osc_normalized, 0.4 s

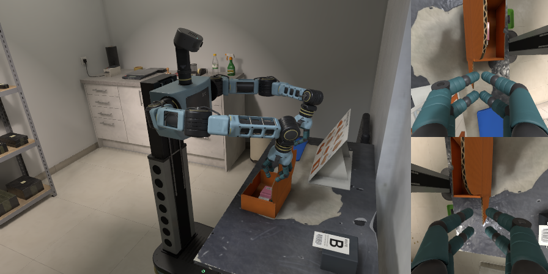R 542 -150 243, -24 17 -95, 97 3 -24, 19, tips 18 -18 131, 19 18 131, -19 18 131, -19 -18 131. L 534 150 243, -25 -17 -95, -97 4 24, 2, tips 19 10 128, 19 -8 127, -19 -8 127, -19 7 127. Base. Camera 852 -1105 856, -49 77 -41, 86 51 -7

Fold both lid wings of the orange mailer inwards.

[0.002, -0.003, 0.001, 0.000, 0.000, 0.000, 0.65, 0.000, 0.000, 0.000, 0.000, 0.000, 0.000, 0.000, 0.000, 0.000, 0.000, 0.000, 0.000, -0.001, -0.004, 0.005, -0.004, 0.004, 0.000, 0.63, 0.000, 0.122, 0.062, 0.000, -0.179, 0.094, 0.000, -0.173, 0.094, 0.000, 0.179, 0.094, 0.000, 0.000, 0.000]
